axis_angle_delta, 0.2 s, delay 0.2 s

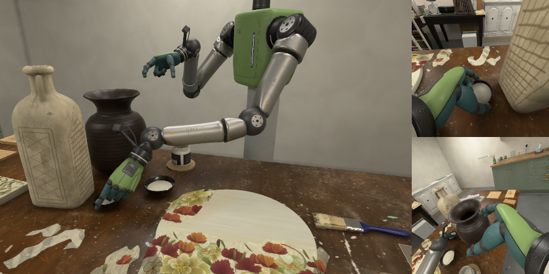R 483 -22 331, 40 70 -59, 88 -46 6, 94, tips 15 -9 124, 24 98 125, 6 103 125, -10 40 67, -21 39 60. L 735 279 20, 51 -26 -82, -45 -89 0, 43, tips 15 -9 125, 16 -87 127, 6 -45 63, -10 -43 56, -22 -42 51. Camera 731 992 452, -38 -86 -35, -92 40 1

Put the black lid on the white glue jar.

right position: 0.8 3.2 1.4; rotation: 0.01 0.55 0.83 15.9; gripper: 8.7; thumb: 0.0 0.8 0.1; index: 0.0 -0.3 0.0; middle: 0.0 -0.4 0.0; ring: 0.0 0.0 -0.1; little: 0.0 0.0 0.0
left position: -3.2 -1.2 6.5; rotation: -0.17 -0.88 -0.44 20.3; gripper: 2.7; thumb: 0.3 -2.8 -0.4; index: 0.1 3.0 -0.4; middle: 0.0 0.0 0.0; ring: 0.0 0.1 0.0; little: 0.0 0.0 0.0
